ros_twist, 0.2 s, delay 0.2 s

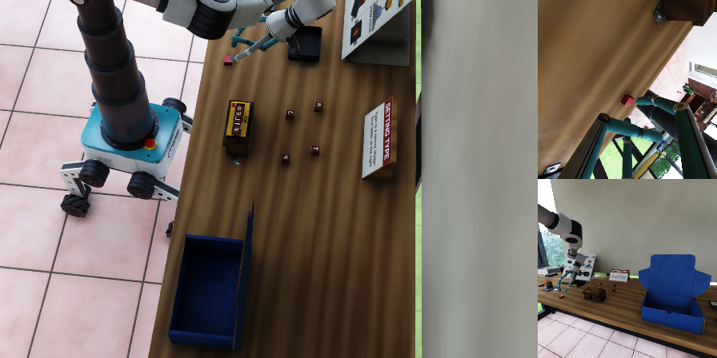R 375 53 39, -68 -18 -71, -68 -19 71, 59, tips 0 54 154, 23 13 200, -23 13 199. Base. Camera 761 -1141 1568, -11 47 -87, 97 26 2

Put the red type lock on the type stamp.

twist: {linear: {x: -0.023, y: -0.012, z: -0.065}, angular: {x: -0.04, y: 0.01, z: -0.05}}
gripper: {position: 0.059}
thumb: {thumb_x: 0.000, thumb_y: 0.000, thumb_z: 0.000}
index: {index_x: 0.000, index_y: 0.000, index_z: 0.000}
middle: {middle_x: 0.000, middle_y: 0.000, middle_z: 0.000}
cmd_vel: {linear: {x: 0.000, y: 0.000}, angular: {z: 0.00}}
